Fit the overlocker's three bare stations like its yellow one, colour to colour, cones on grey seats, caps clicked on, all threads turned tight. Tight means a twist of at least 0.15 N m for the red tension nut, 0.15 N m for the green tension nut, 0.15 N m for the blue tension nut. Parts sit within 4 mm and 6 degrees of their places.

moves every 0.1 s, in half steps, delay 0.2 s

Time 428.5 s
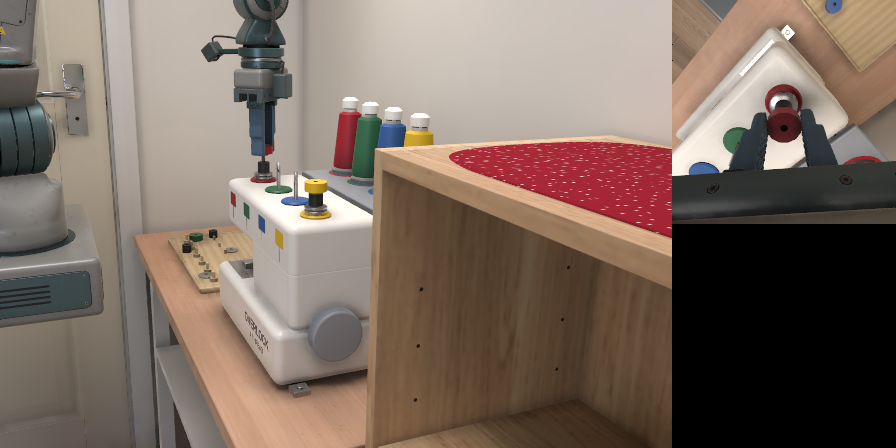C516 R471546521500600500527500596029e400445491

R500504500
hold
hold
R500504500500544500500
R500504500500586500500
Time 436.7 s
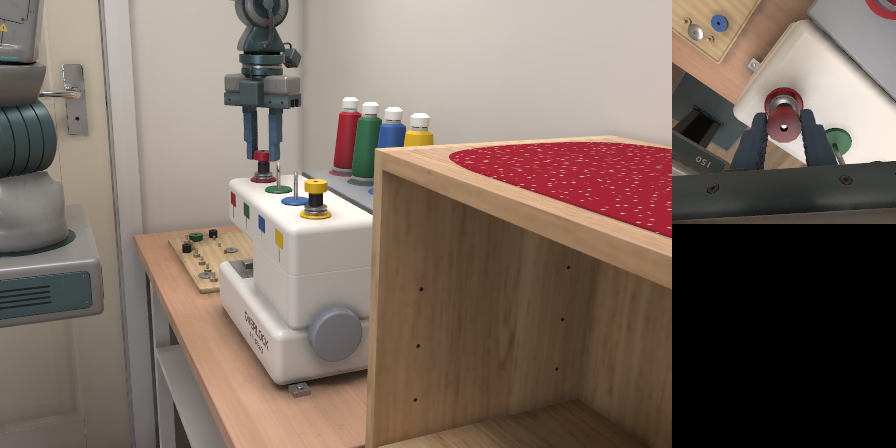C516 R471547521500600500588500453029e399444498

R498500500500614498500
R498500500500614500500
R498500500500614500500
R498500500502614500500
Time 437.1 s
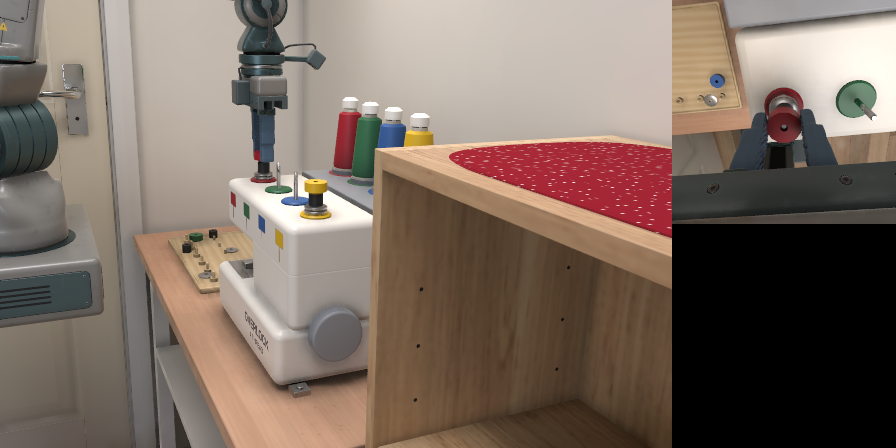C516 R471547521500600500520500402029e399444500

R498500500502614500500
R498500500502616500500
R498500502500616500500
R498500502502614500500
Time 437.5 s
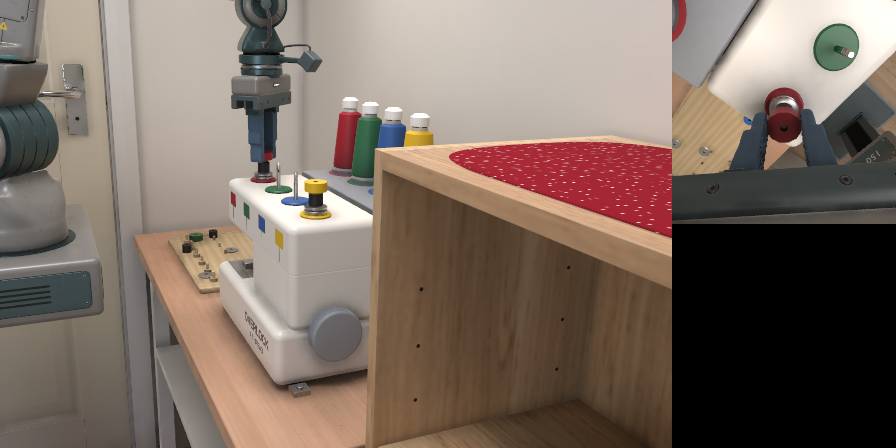C516 R471547521500600500445500417029e398443501

R498500502502614500500
R498500502502614500500
R498500502500614500500e500500498
R498500502500614500500
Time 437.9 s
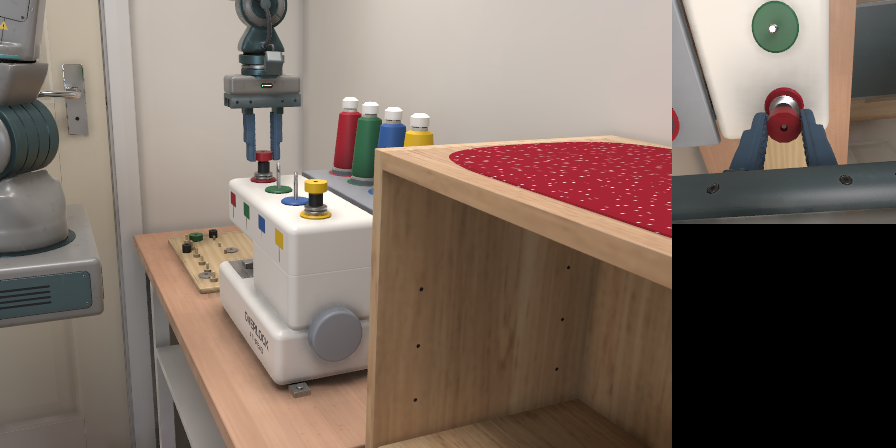C516 R471548521500600500404500471029e398443502

R498500502502614500500
R500500502502592500500
R500500502500550500500
hold
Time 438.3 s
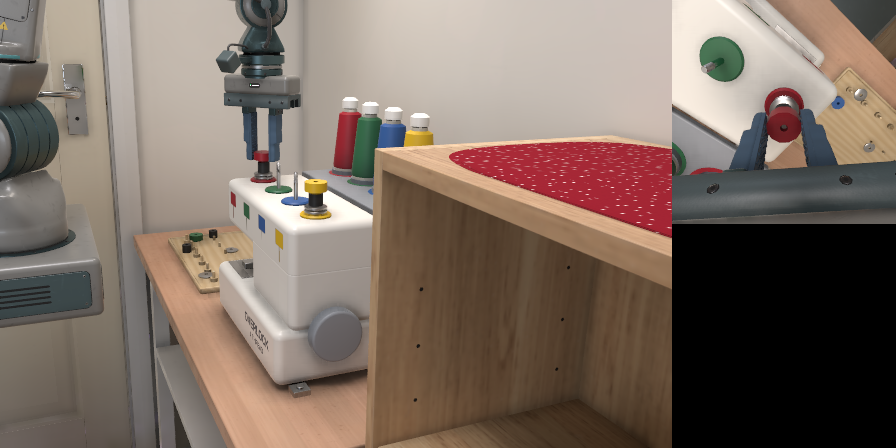C516 R471548521500600500411500546029e398443502

hold
hold
R500500502500500498510
hold
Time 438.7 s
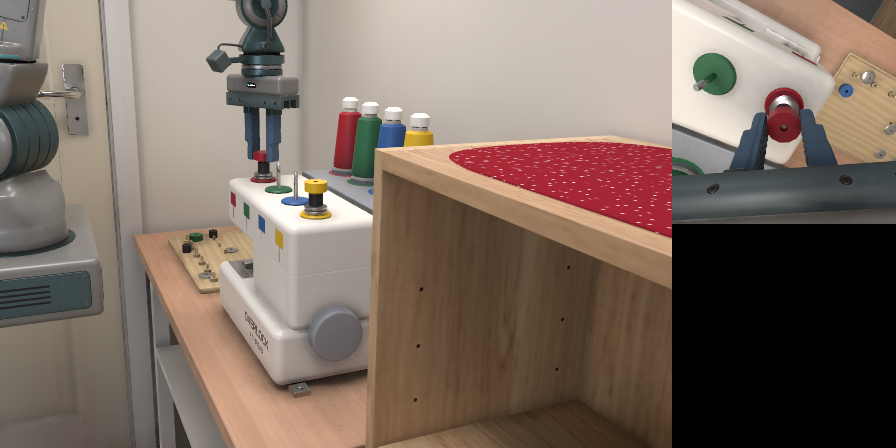C516 R471548521500600500418500557028e398444502

hold
R500500498
R500500498500476500500
R500498500500434500500
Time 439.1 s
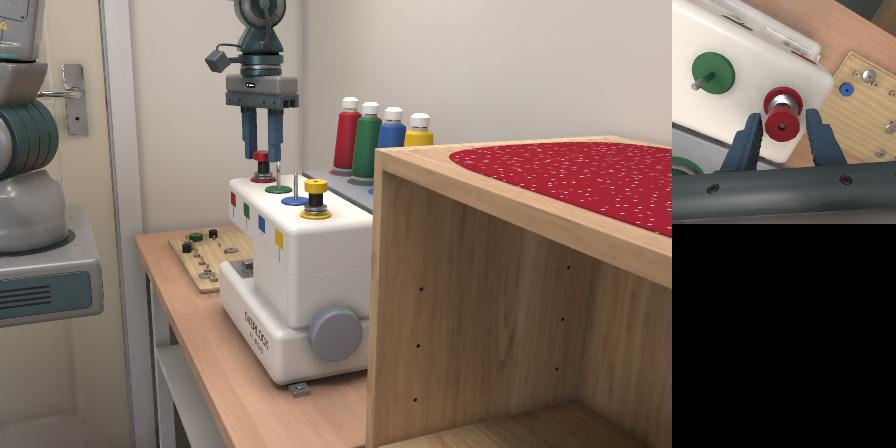C516 R471548522500600500418501558038e398443503

R500498500500400502500
R500500500500386502500
R500502500500386500500
R500500500500386500500
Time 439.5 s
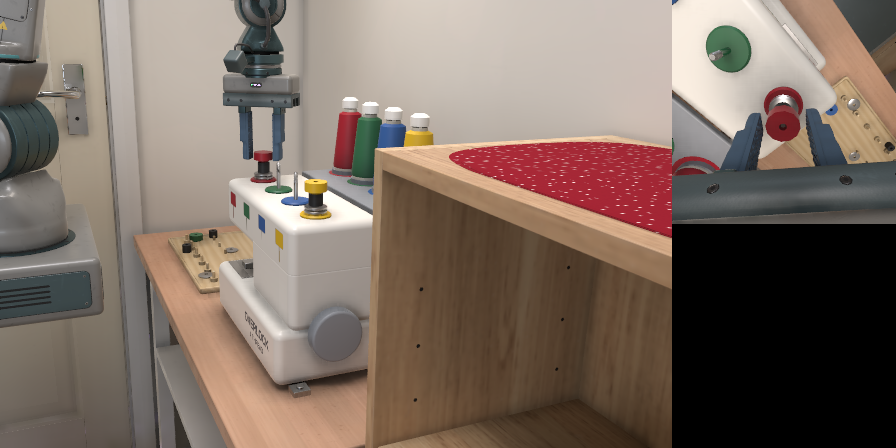C516 R471547521500600500400500504038e398443502

R500500500500386500500
R500500500500384500500e503500490
R500500500500386500500
R500498498498386500500
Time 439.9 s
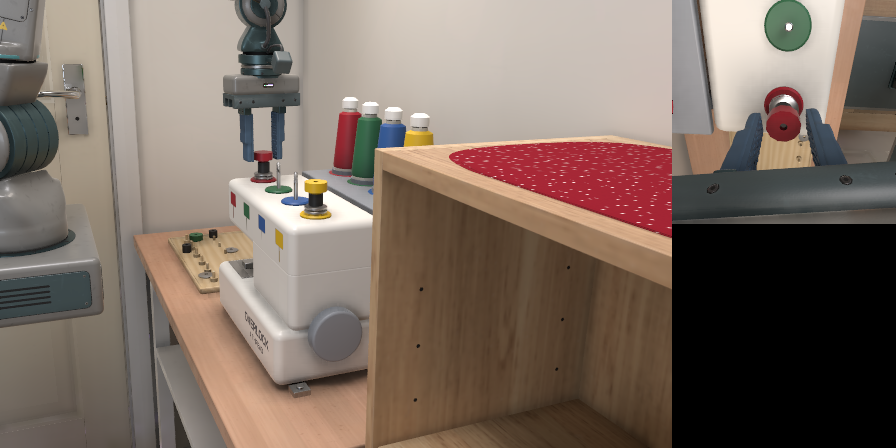C516 R471548522500600500420500440038e398443502

R500500500498386500500
R500500500500386500500
R500500500500386500500
R500500500500386500500
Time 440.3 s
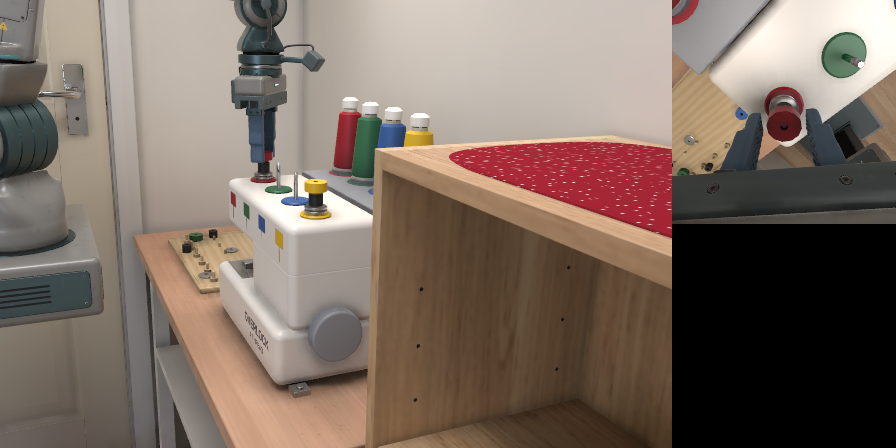C516 R471548521500600500486500401038e398443500

R500500502498386500500
R500500500498386500500e503502488
R500500500500384500500
R500500498500386500500
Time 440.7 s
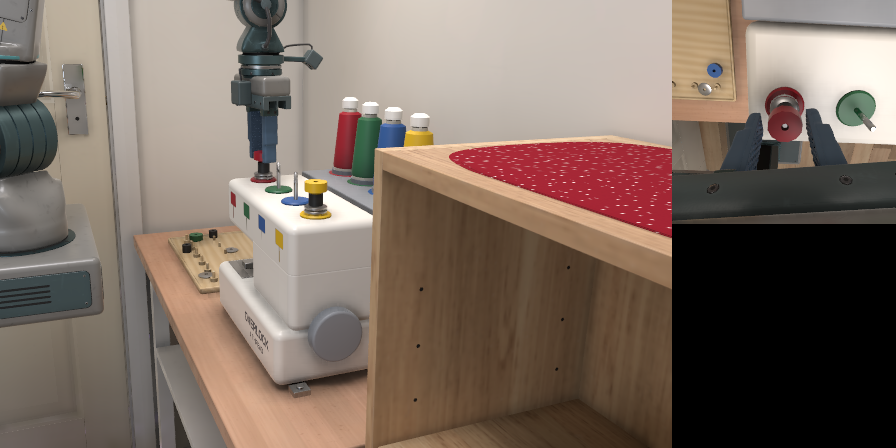C516 R471548522500600500560500420038e399444500

R500500500500386500500
R500500500498386500500
R500500500500386500500
R500500500500386500500
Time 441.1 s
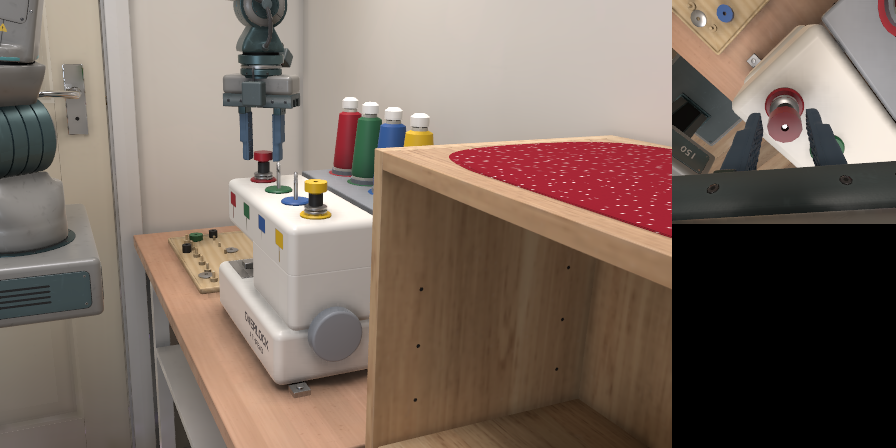C516 R471548522500600500599500486038e399444498

R500500500500386500500e505502482
R500500500498384500500
R500500500500408500500
R500500500500450500500
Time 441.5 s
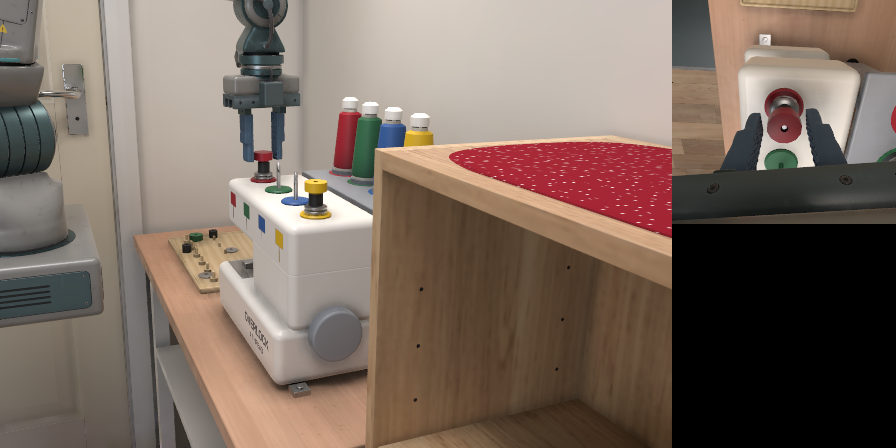C516 R471548522500600500580500560038e400444496

hold
hold
hold
R500500500500502500462
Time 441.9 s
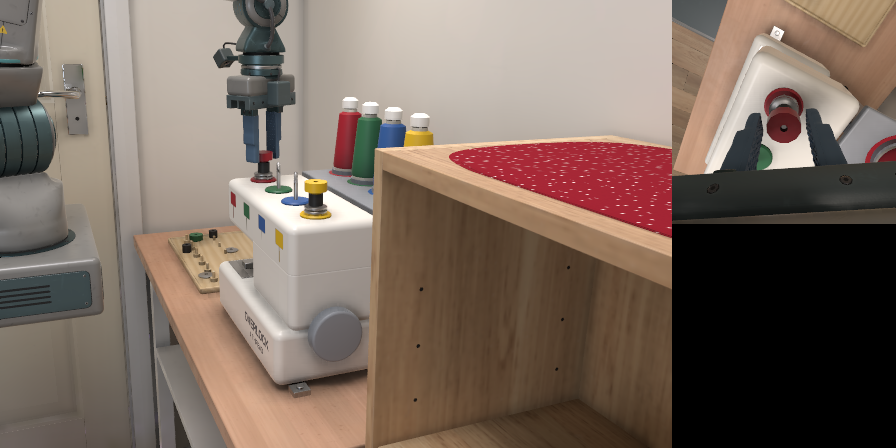C516 R471548521500600500557500582038e400444494

hold
hold
hold
R500500500500524500500
R500500500500564500500
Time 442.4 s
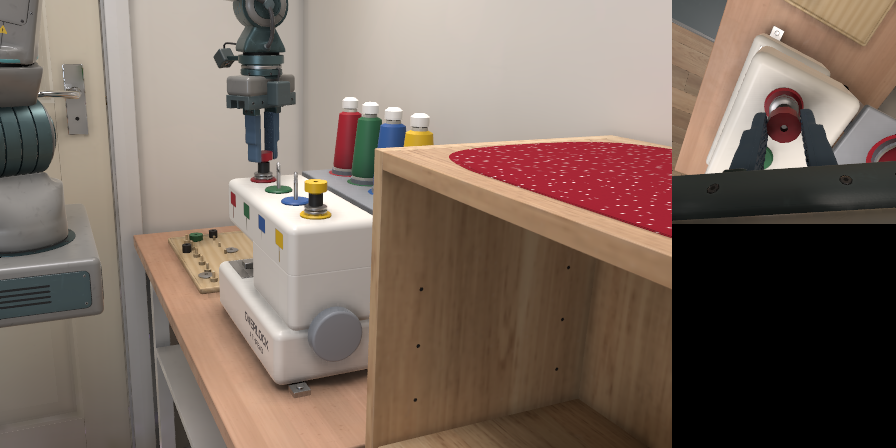C516 R471548521500600500557500582029e400444494

R500500500500598500500
R500500500500612500500
R500500500500614500500
R500500500500614500500
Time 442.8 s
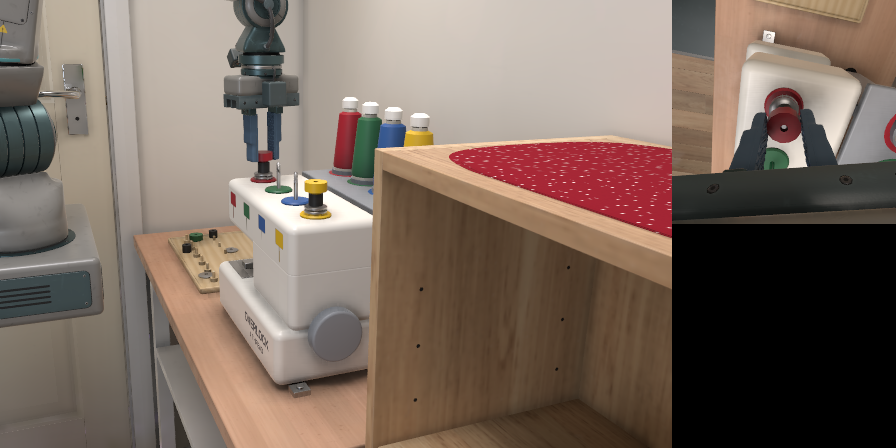C516 R471548521500600500583500556029e400444495

R500500500502614500500
R498500500502616500500
R498500500500616500500
R498500500500614500500
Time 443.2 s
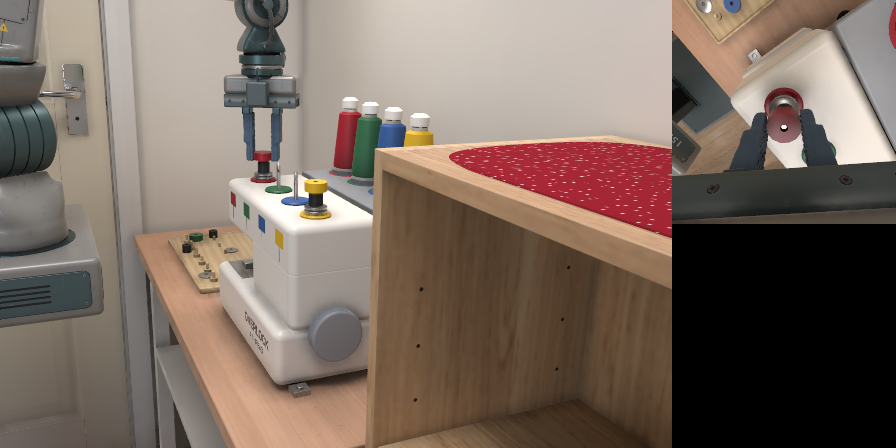C516 R471548521500600500598500481029e399444498

R498500500500614500500
R498500500500614500500
R498500500500614500500e498500500
R498500500500614500500
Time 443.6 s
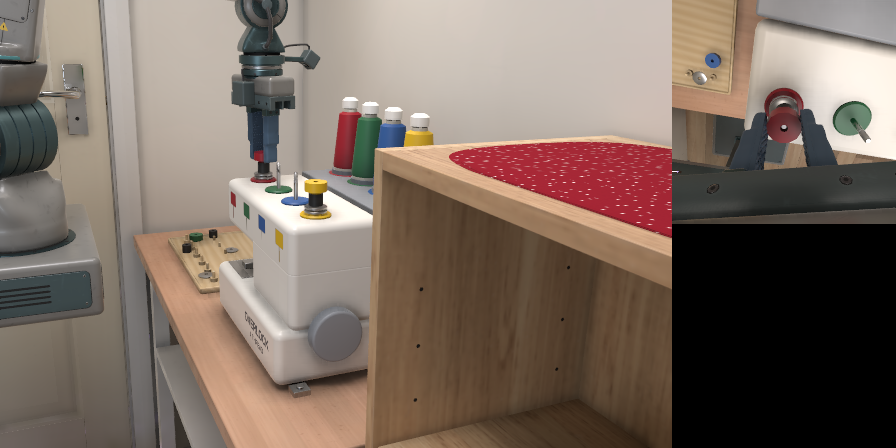C516 R471548521500600500547500412028e399444500

R498500500500614500500
R498500500500614500500
R498500500502614500500
R498500502502614500500
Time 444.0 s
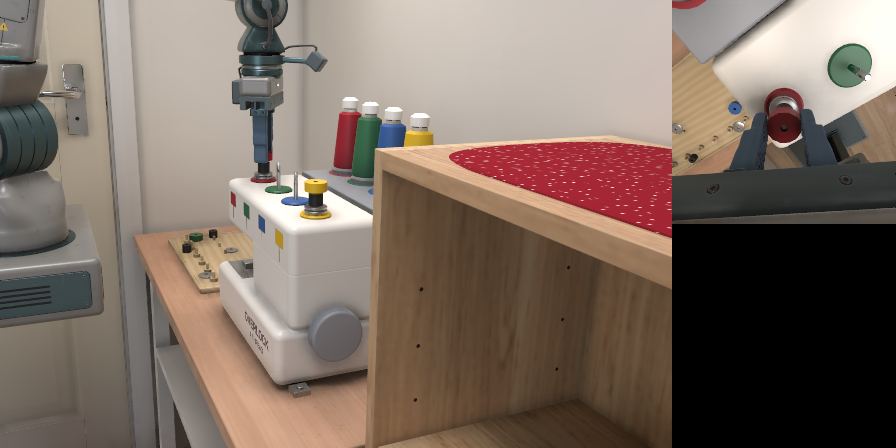C516 R471548521500600500471500404028e399444501

R498500502502614500500
R498500502500614500500
R498500502500616500500
R498500502502616500500
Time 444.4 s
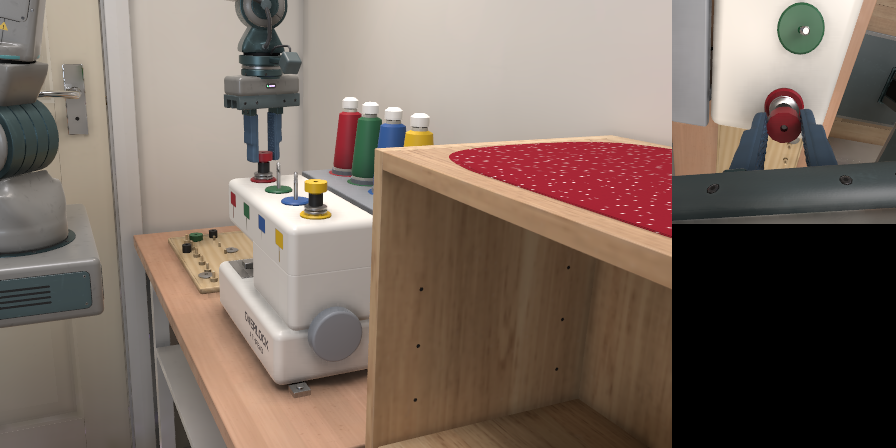C516 R471548521500600500417500444028e398444502

R498500502502614500500
R498500502500614500500
R500500502500590500500
R500500502500550500500
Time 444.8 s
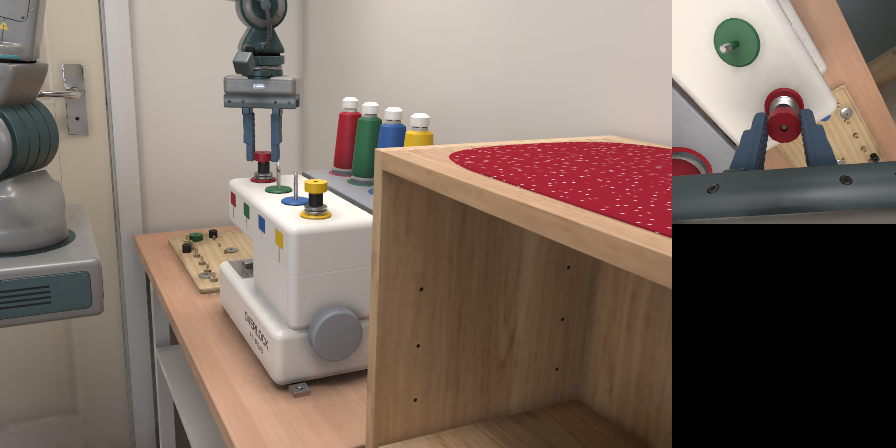C516 R471548521500600500402500519028e398444502

hold
hold
hold
R500500502500498498510
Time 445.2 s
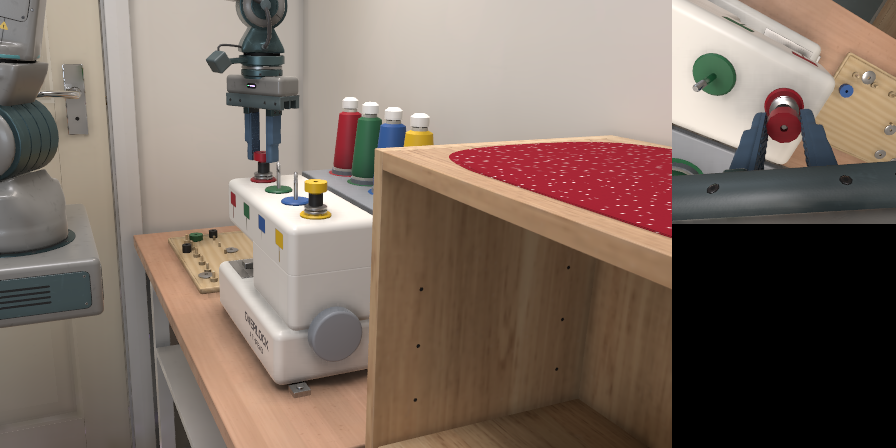C516 R471548521500600500418500558028e398444503

hold
hold
hold
R500500498500476500500
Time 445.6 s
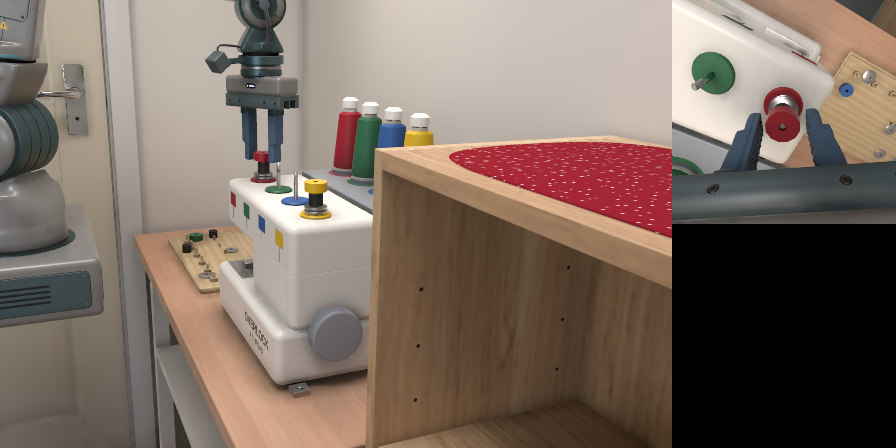C516 R471548522500600500418500557038e398443503

R500498500500436500500
R500498500500402500500e503500490
R500500500500388502500
R500500498500386502500
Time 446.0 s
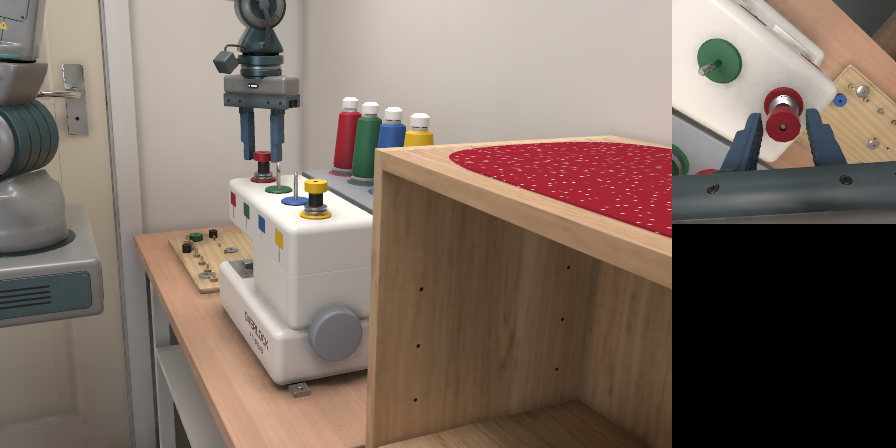C516 R471548522500600500403500524038e398443502

R500500500500384500500
R500500500500384498500
R500500500498386500500
R500500500498386500500
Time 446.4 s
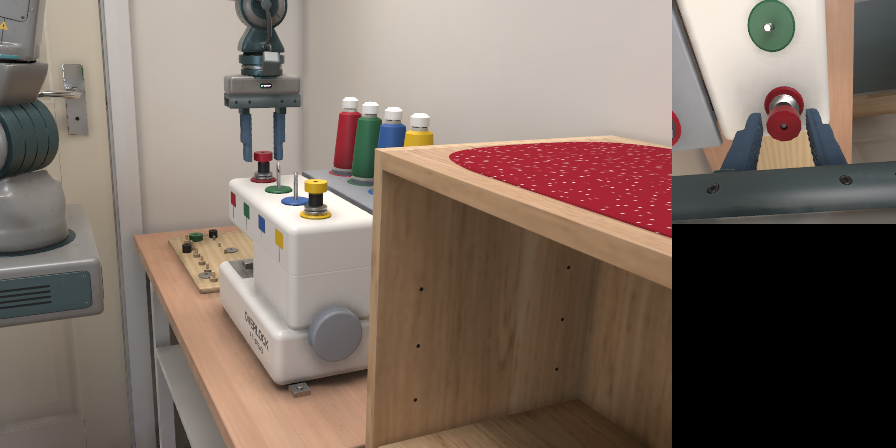C516 R471548522500600500415500448038e398443501

R500500500500386500500
R498500500500386500500
R500500500500386500500
R500500500498384500500
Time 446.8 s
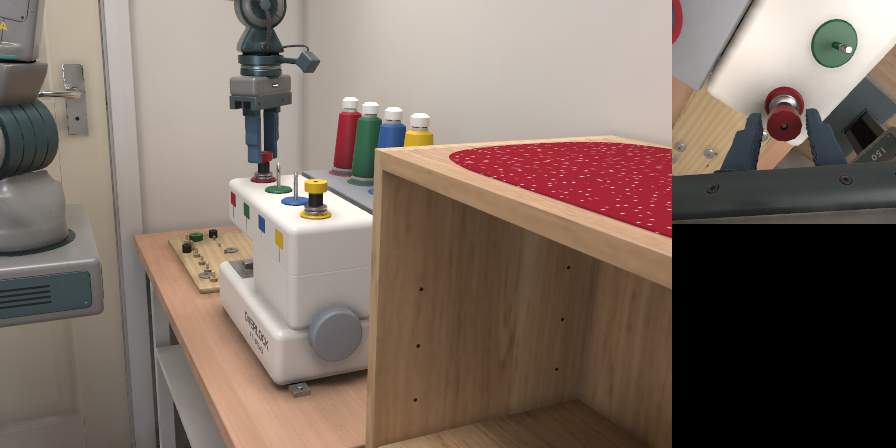C516 R471548521500600500476500403038e398443501

R500500500498386500500e503502488
R500500500498386500500
R500500498500386500500
R500500500500386500500
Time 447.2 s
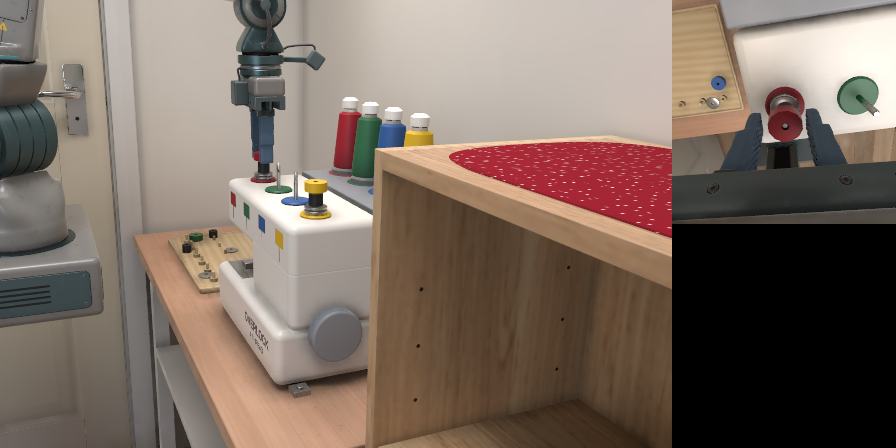C516 R471548522500600500544500410038e398444500

R500500500500386500500
R500500500498386500500
R500500500498386500500
R500500500500386500500e505502484
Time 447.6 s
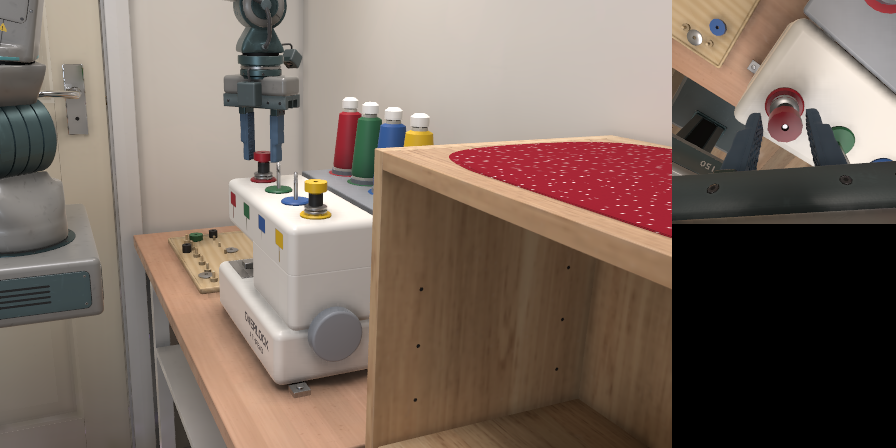C516 R471548521500600500594500467038e399444498

R500500500500386500500
R500500498500386500500
R500500502498384500500
R500500500498408500500
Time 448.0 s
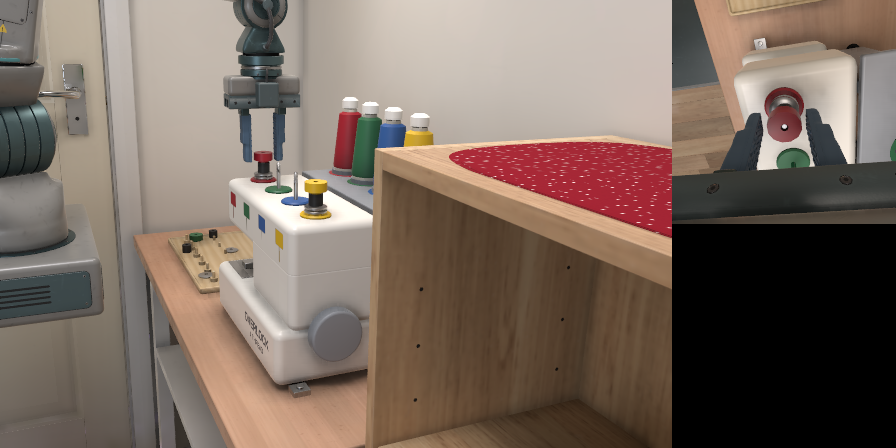C516 R471548521500600500590500543038e399444496

R500500500500450500500
hold
hold
hold
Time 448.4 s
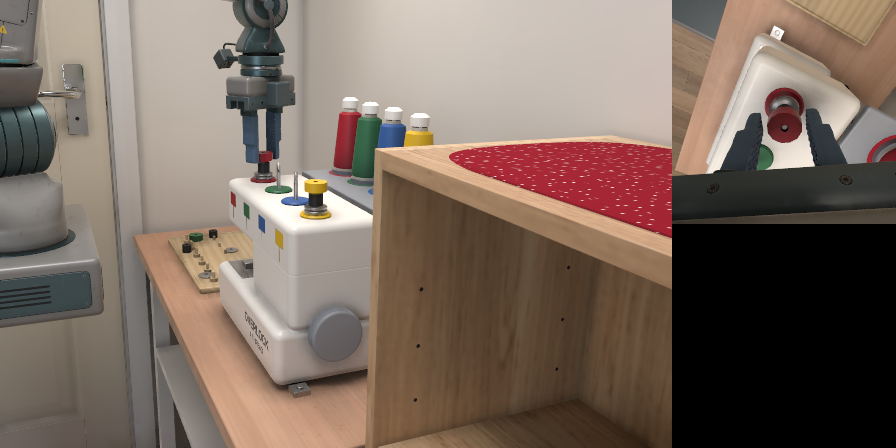C516 R471548521500600500557500582038e400444494

R500500500500502500462
hold
hold
hold
R500500500500506500500
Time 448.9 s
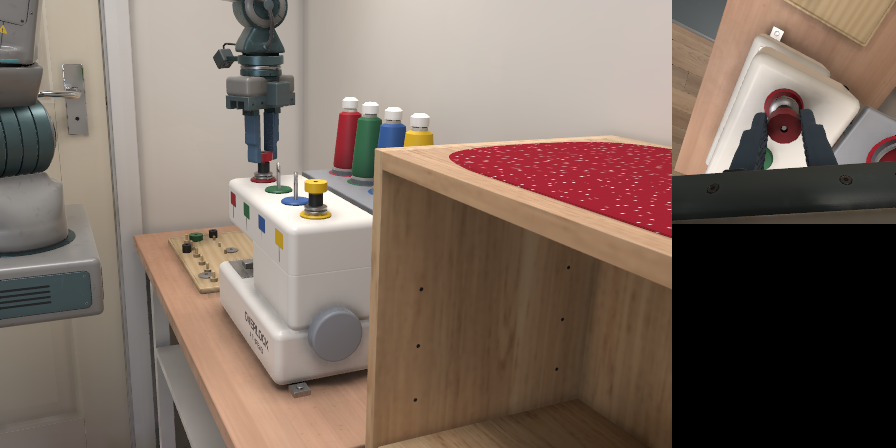C516 R471548522500600500557500582028e400444494

R500500500500542500500
R500500500500584500500
R500500498500608500500
R500500498500614500500
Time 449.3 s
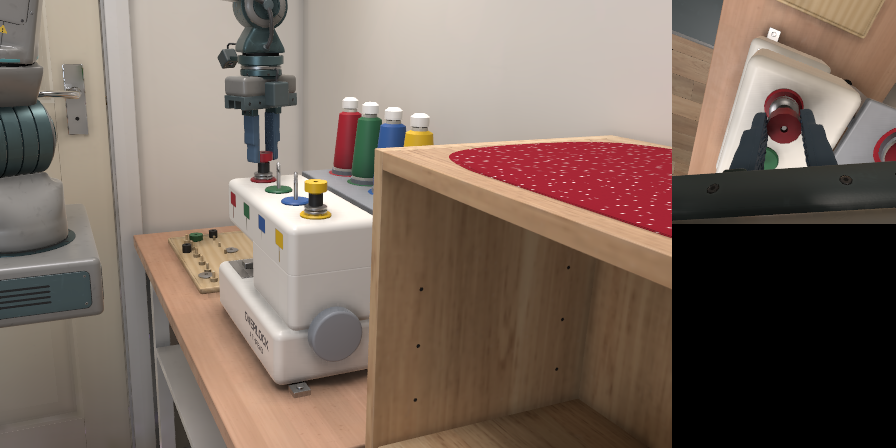C516 R471548522500600500577500564028e400444495

R500500498500614500500
R500500498502614500500
R500500498502614500500
R498500498500614500500
